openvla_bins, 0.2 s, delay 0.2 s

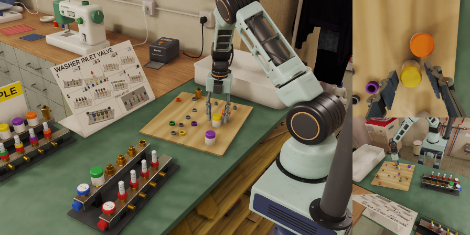R 169 -5 1379, 1 86 52, 97 12 -22, 54. Base. Camera 765, -1 -85 -52

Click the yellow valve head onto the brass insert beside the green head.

128 128 128 127 128 127 25 128 128 128
